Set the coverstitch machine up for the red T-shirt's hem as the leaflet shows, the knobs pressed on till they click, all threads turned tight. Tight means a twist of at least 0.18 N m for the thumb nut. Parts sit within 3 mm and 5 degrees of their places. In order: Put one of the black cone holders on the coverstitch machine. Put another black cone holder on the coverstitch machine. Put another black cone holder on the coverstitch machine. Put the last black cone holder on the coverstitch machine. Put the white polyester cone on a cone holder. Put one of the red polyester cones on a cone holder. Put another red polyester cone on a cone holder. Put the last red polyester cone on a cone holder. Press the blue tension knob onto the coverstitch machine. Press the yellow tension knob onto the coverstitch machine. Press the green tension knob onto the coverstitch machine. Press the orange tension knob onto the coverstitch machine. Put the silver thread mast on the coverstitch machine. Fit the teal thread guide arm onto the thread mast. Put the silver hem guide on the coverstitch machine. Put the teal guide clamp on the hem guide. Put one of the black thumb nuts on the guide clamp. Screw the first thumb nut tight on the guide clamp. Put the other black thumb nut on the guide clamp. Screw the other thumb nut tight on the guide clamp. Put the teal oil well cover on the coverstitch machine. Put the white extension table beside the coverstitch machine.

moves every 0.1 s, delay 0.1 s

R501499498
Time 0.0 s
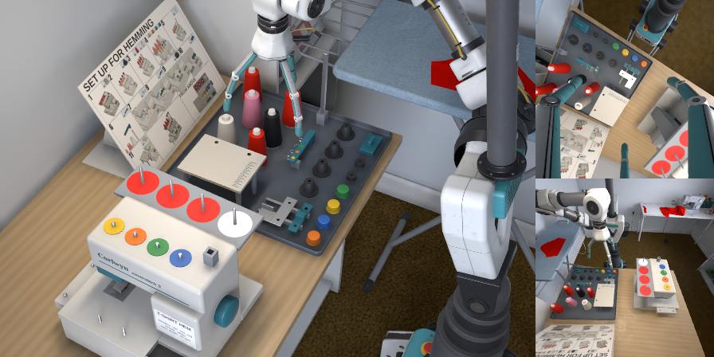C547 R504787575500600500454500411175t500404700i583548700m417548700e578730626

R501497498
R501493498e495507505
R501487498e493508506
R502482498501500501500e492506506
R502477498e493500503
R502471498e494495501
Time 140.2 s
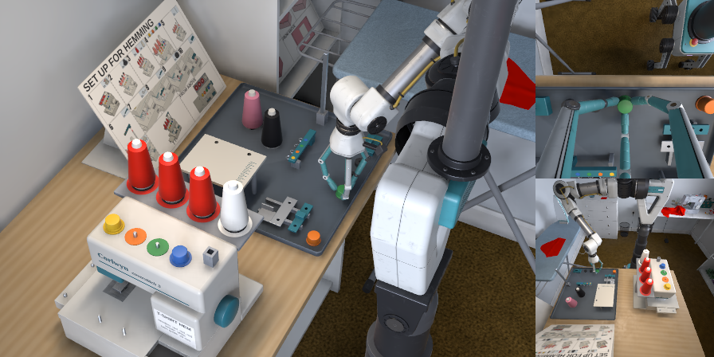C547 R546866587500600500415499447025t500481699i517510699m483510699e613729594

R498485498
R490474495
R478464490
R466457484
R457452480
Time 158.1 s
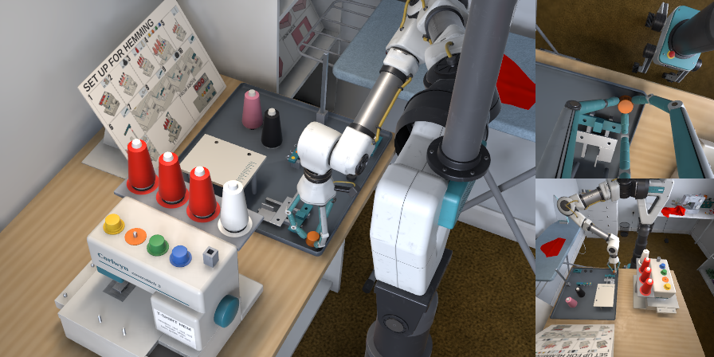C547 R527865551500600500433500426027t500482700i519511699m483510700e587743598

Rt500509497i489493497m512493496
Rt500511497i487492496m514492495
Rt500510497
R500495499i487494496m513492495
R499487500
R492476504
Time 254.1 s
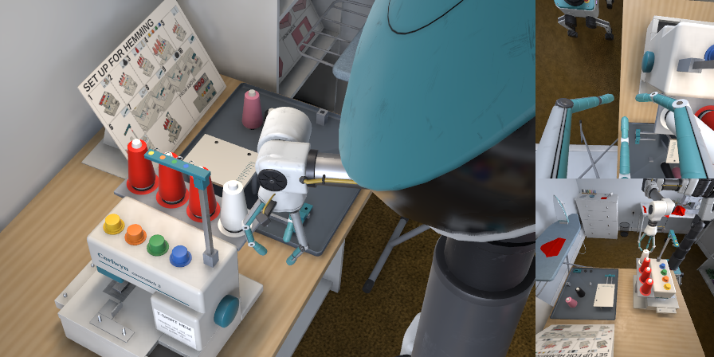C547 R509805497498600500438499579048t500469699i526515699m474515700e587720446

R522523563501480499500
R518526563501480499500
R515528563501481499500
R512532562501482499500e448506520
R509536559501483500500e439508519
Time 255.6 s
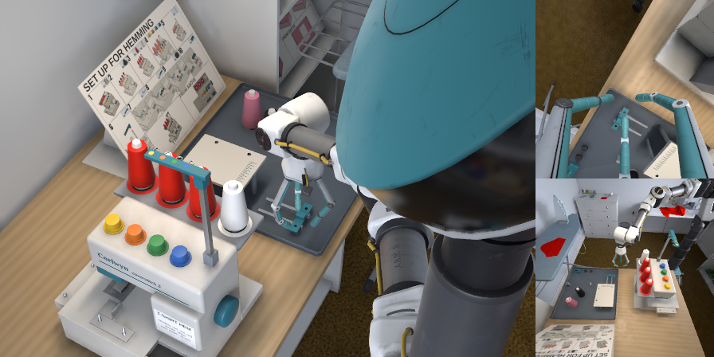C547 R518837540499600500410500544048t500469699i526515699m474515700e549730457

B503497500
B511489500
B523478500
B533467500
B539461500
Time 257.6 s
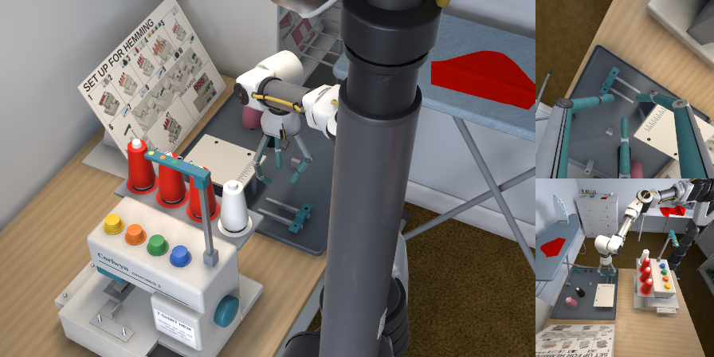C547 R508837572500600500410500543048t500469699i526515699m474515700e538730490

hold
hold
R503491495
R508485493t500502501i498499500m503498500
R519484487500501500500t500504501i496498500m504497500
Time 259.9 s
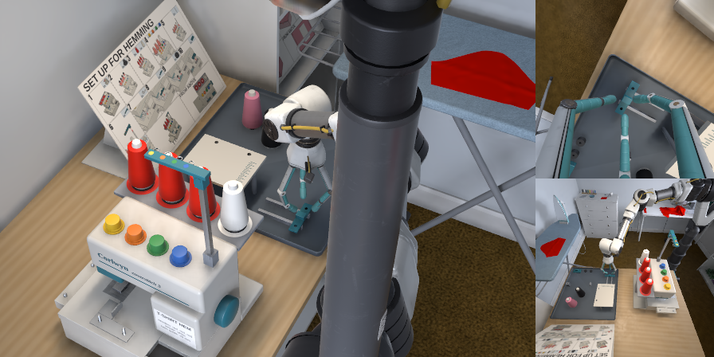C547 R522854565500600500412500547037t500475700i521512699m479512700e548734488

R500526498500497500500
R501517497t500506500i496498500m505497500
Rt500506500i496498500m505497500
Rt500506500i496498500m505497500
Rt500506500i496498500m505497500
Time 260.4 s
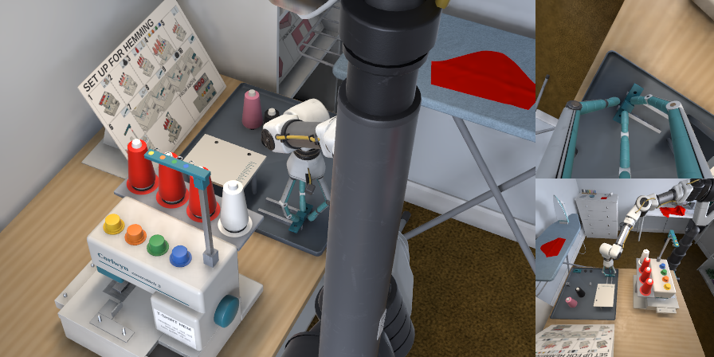C547 R522863565500600500411500545018t500486700i515509699m487507700e542738488

Rt500506500i496498500m505497500
Rt500506500i501500500m500500499
Rt500502500i501501500m500501499
Rt500504498i493496498m508496497
R500494497t500507497i487493496m513493496
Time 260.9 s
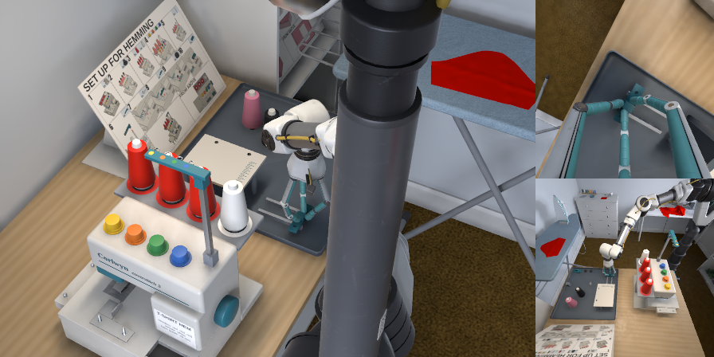C547 R522863565500600500410500545014t500492700i516509700m488507699e542738488

R500488497t500507497m513493496
R500480497m512495496
R501472497
R501470497
R501472497
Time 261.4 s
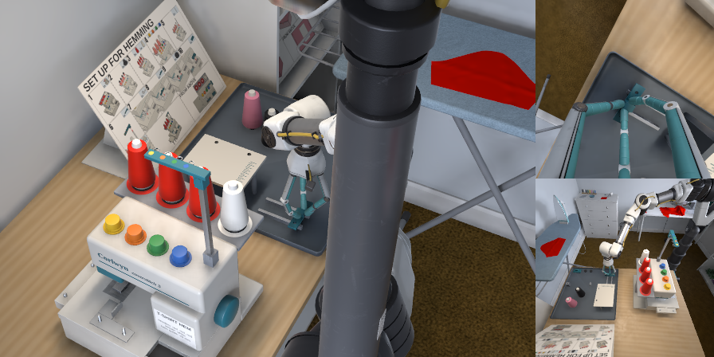C547 R522856565500600500410500545010t500493699i514507700m490505699e547734488

R500479497
hold
hold
hold
hold
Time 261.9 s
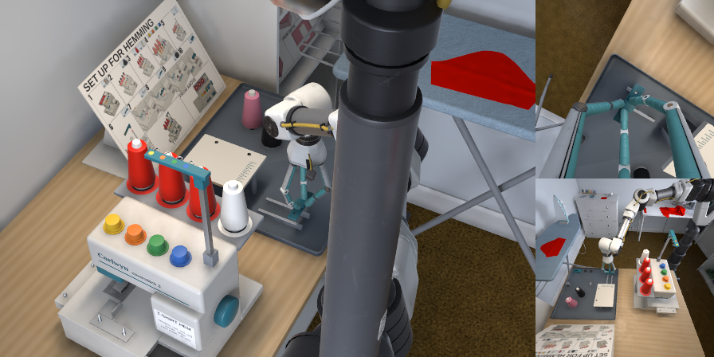C547 R522851565500600500410500545010t500493699i514507700m490505699e550732488

B497502500
B488510500
B475520500
B463530500
R501491491 B457535500
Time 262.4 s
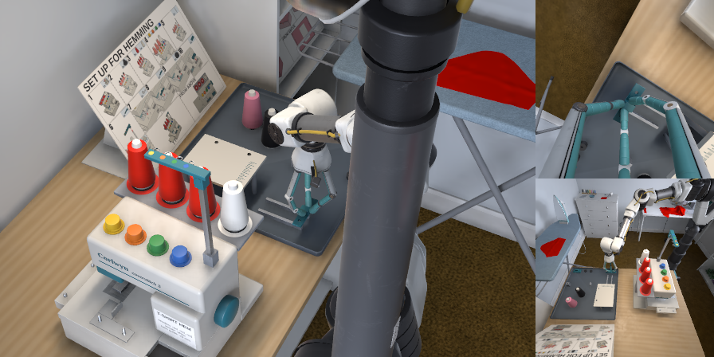C547 R527852556500600499410500545010t500493699i514507700m490505699e556731478

R499492491 B457536500
R499495493 B462530500
B472522500
B485510500
hold
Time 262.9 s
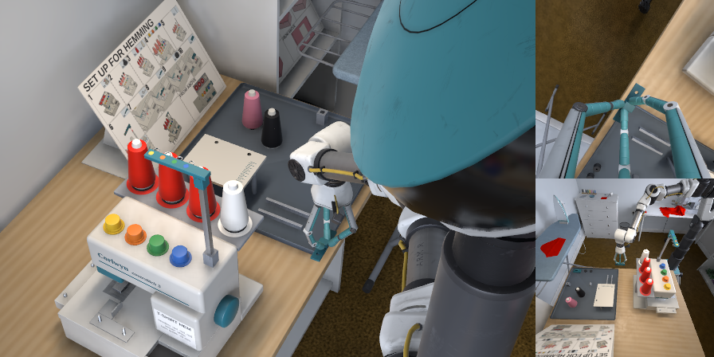C547 R534849532500600501410500545010t500493699i514507700m490505699e563731457

R501504505
R502503504
R501499500
hold
hold
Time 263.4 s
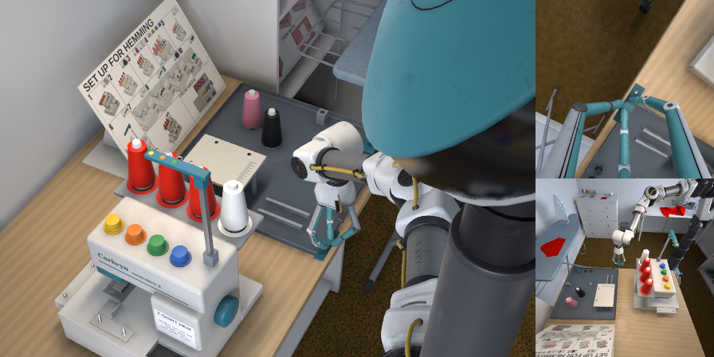C547 R535852536500600499410500545010t500493699i514507700m490505699e562732459

Rt500505498m513495495
hold
hold
hold
hold
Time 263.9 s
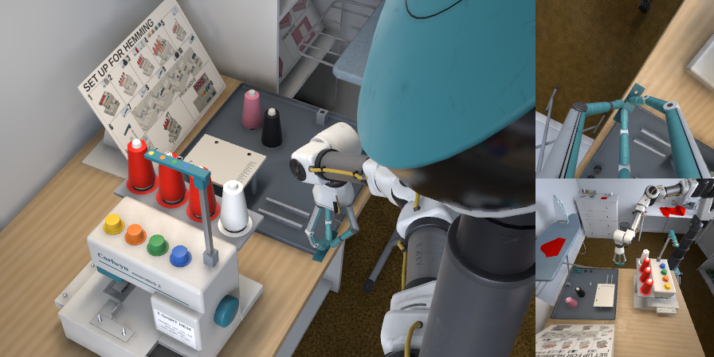C547 R534851535500600500410500545010t500493699i514507700m490505699e562732458

hold
R499488494500501500500
R497478488500502500500
R493468475500506500500
R489463462500510500500
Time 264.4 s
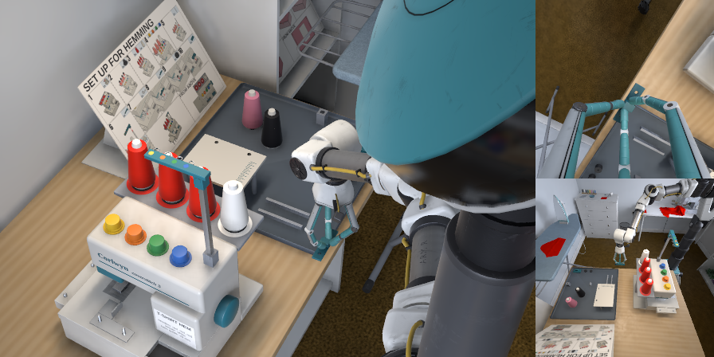C547 R533847533500600500411500546010t500493699i514507700m490505699e567729457

R484462449500513500500
R480464442500516500500
R476467438500517500500
R475470436500518500500
R473472436500519501500
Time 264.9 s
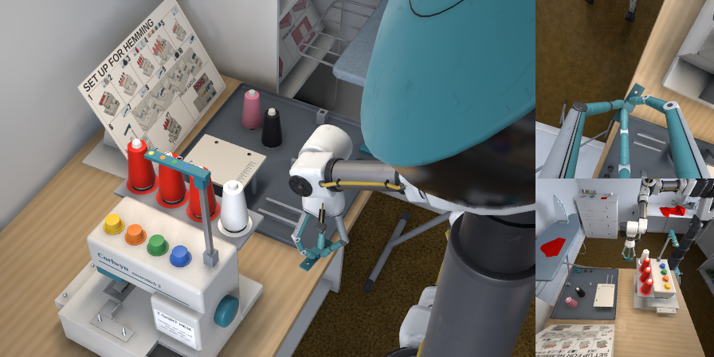C547 R525833511500600500423500564010t500493699i514507700m490505699e586723451

R472474436500520501500
R471475437499521501500
R469476438499521500500
R466476439499522500500
R464477441499522500500t500505499i488495496
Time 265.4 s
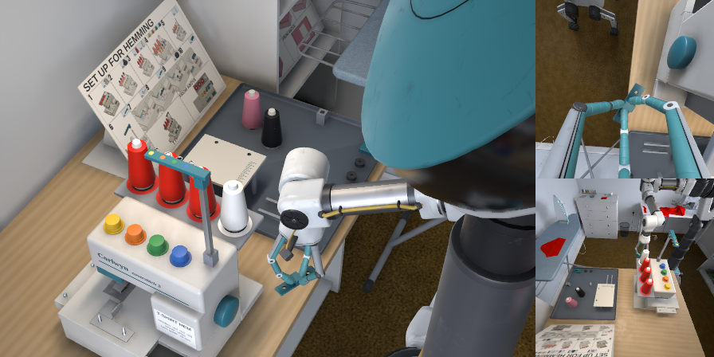C547 R513824487500600501444499583010t500493699i514507700m490505699e592721448

R461477443499522500500
R457477446499522501500
R452477450500523500500
R448477454500523500500
R443479460500523500500
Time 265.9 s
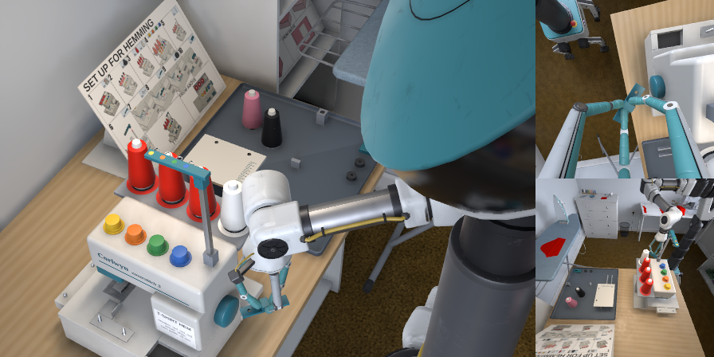C547 R496815466500600501472499596010t500493699i514507700m490505699e584722452

R439481466499523501500
R436484474499522501500
R433487481499522501500e437497518
R431493491500522500500
R430498500500522500500
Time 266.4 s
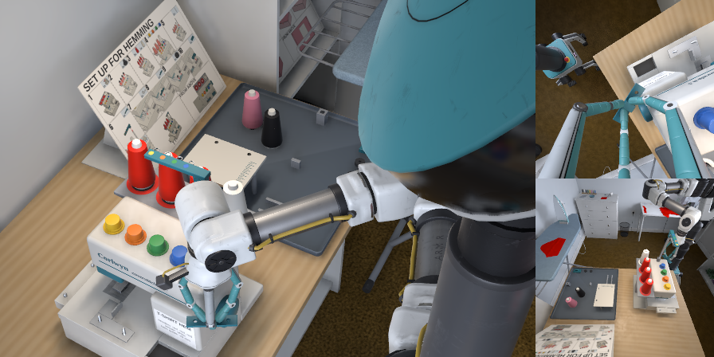C547 R470810456500600500502500600010t500493699i514507700m490505699e560723459

R431504508501521500500
R433511514500520501500
R435517520500519501500
R438522524500519501500
R442527528501518501500e440513491
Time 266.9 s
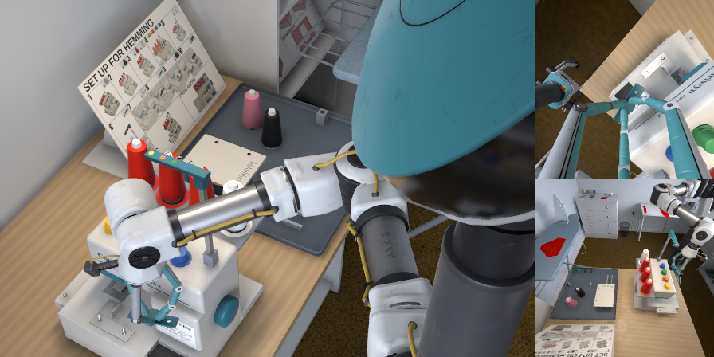C547 R440816464500600499532501595010t500493699i514507700m490505699e533725460

R446532529501517501500e441515488
R453537528501516501500e445518485
R461541525501514501500e449522484
R473538519501510501500
R484532511
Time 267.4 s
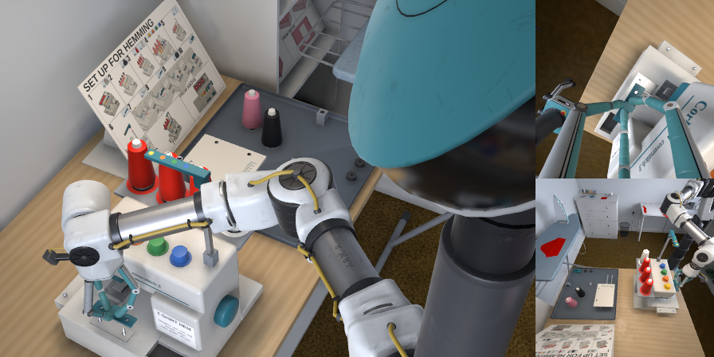C547 R424830474500600499550501587010t500493699i514507700m490505699e511732455

R493519505
R498509501
hold
hold
R501499498501500500500
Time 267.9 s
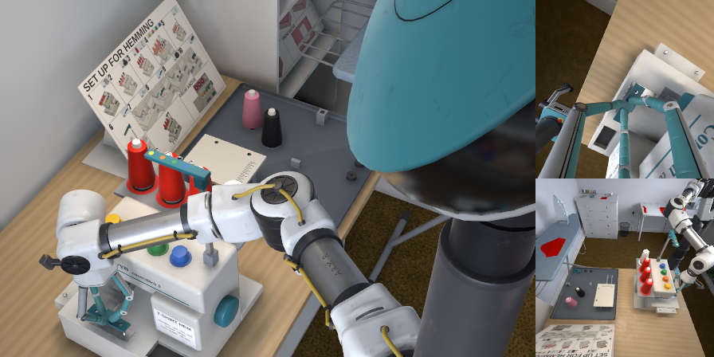C547 R422835476499600500551501586010t500493699i514507700m490505699e508735453

hold
hold
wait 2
R502498499500499499500
R503499500501498498500
R503501500
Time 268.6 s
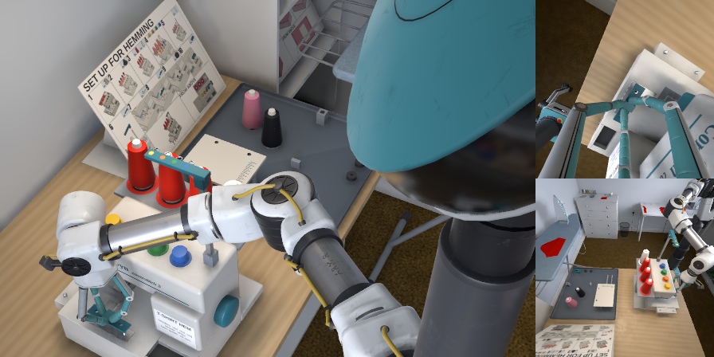C547 R422835476500600500550500586010t500493699i514507700m490505699e508735453

R502503499
R502506499
R501507498
R501508498
R500508498
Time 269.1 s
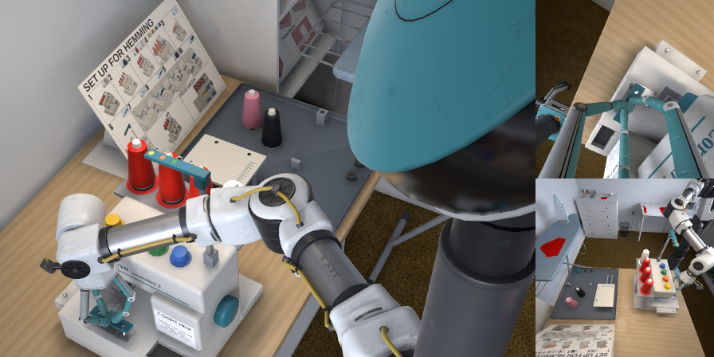C547 R423837476501600501550498587010t500493699i514507700m490505699e507736453

hold
R501503499
hold
hold
R501504499
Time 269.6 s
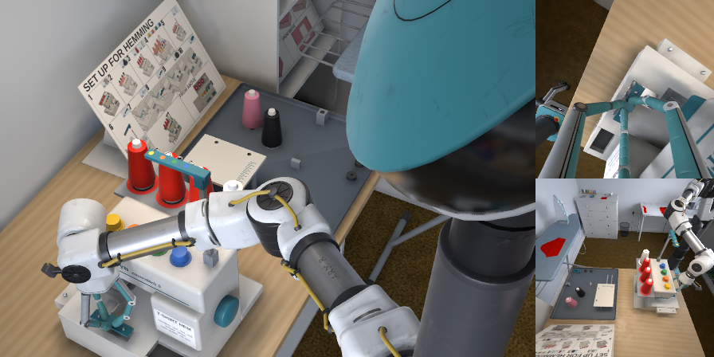C547 R423839476501600501549499587010t500493699i514507700m490505699e507737453

R501508499
R501508499
hold
R501501498
hold
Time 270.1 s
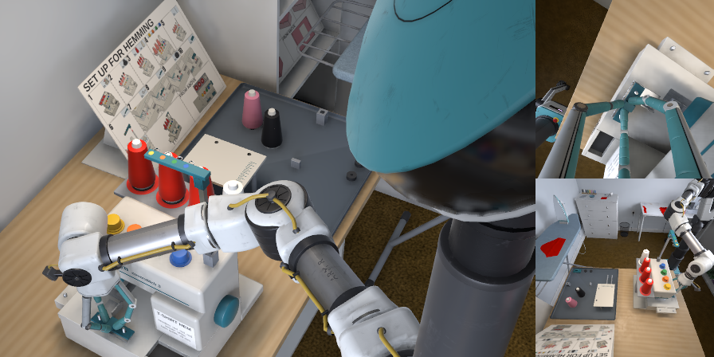C547 R423842476501600501549499587010t500493699i514507699m490504699e507738452

hold
hold
R501498499500499500500t500504499i490496497m510496497
Rt500501500i497499499m503499499
Rt500499500i501500500m499500500
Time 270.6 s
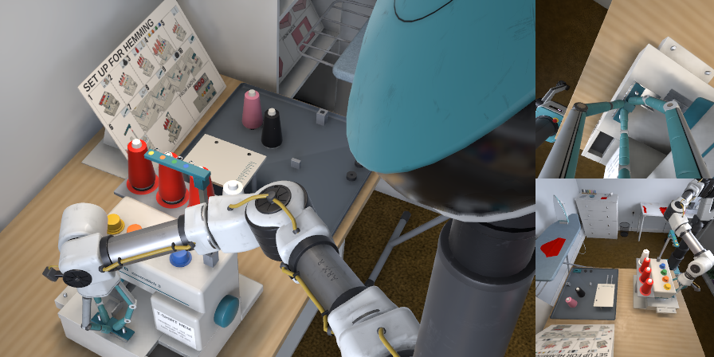C547 R423842476501600501549499587010t500492699i514507700m490504699e507738452

R500498499500501500500t500499500i501501500m499501500
Rt500498500i501501500m499501500
R500496498t500498500i502502500m498502500
R501488498t500493500i504503500m496503500
R503478497500499500500t500490500i505504500m494504500
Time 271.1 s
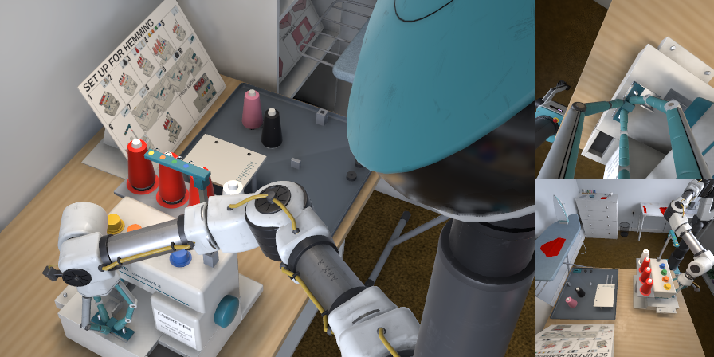C547 R423841476501600501550499587019t500487700i518509700m486507699e507738452

R510465492500496500500i502502500m496503500e517482509
R519457486500492500500i499500500m498502500e529477513
R532452479500488500500i497499500e542474517
R543453474500485500500e551477517
R551456471499482500500e559480515
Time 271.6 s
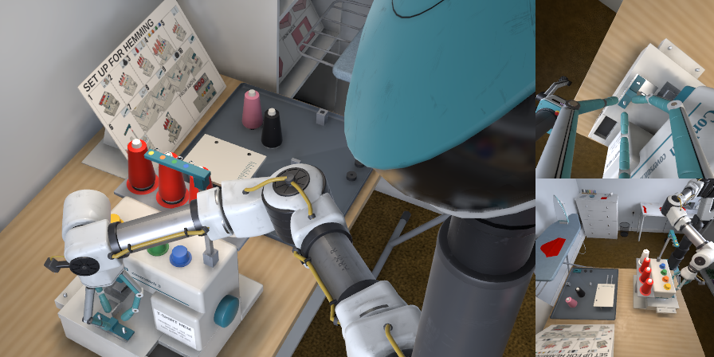C547 R431826471501600501540498592028t500479700i518510700m482510700e519729458

R555460470499480500500e560482512
R559463471499479499500
R561467473499478499500
R565470477499478499500
R567474483499477499500
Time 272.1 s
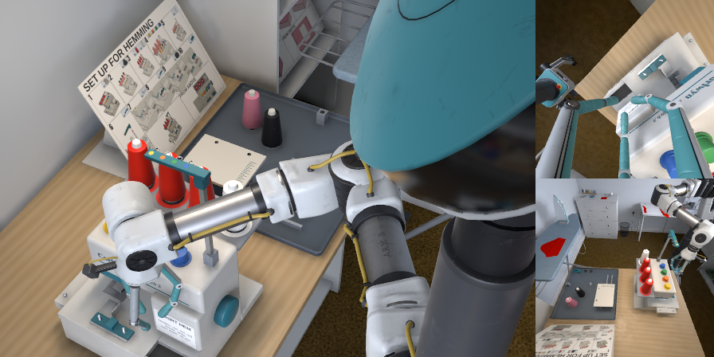C547 R451813461500600501515499599028t500479700i518510700m482510700e545723461

R569479493499476499500
R570485503499476499500
R569492515499476499500
R566498526499475499500
R560504537500475499500
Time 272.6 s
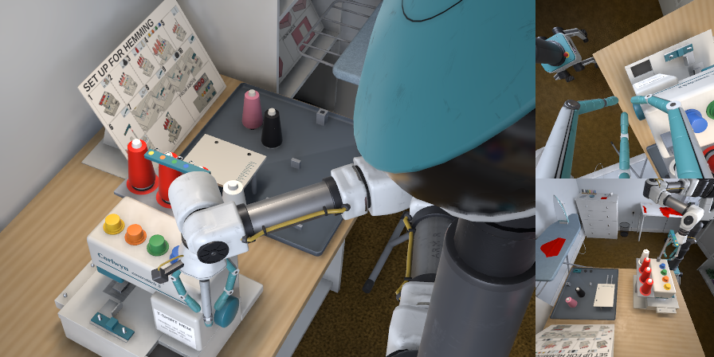C547 R479806461500600501482499598028t500479700i518510700m482510700e572722456

R555508545500475499500
R548512551500475500500
R544514555500475500500
R540515558500475500500
R537516560500476500500
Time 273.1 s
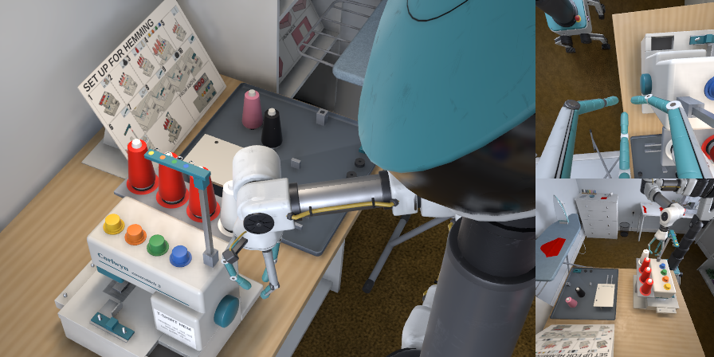C547 R501811483500600500447500585028t500479700i518510700m482510700e586721451

R534518562501476500500
R531519562501477500500
R529520563501477500500
R528521562501478500500
R527523562501479500500
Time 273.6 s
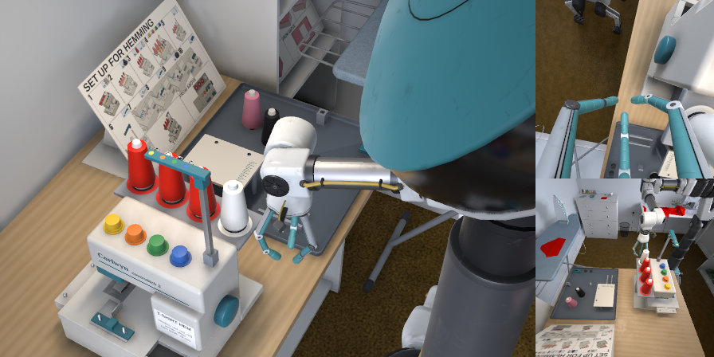C547 R513819505500600499425500566028t500479700i518510700m482510700e583722452

R526526561501480500500
R523529558501482500500e458509516
R520532552501484500500e453512515
R514530539502489500500e456510513
R509526524e466512509
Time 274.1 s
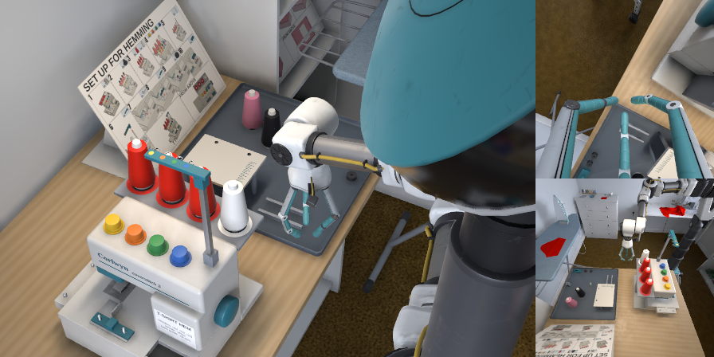C547 R522831529500600498411500545028t500479700i518510700m482510700e569725457

R505517511502497500500
hold
hold
hold
hold
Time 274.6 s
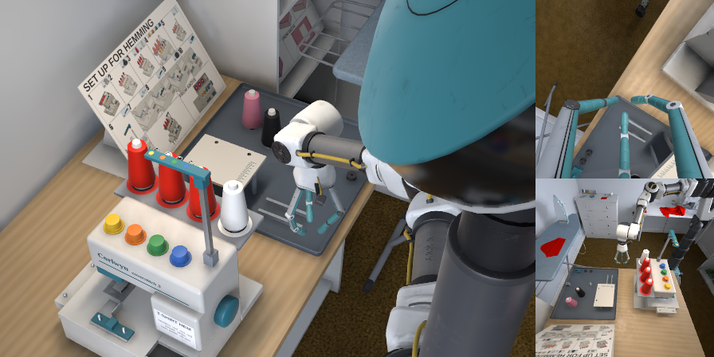C547 R524837534500600500409500542028t500479700i518510700m482510700e565727458

hold
B500498500
B502492500
B504483500
B506473500
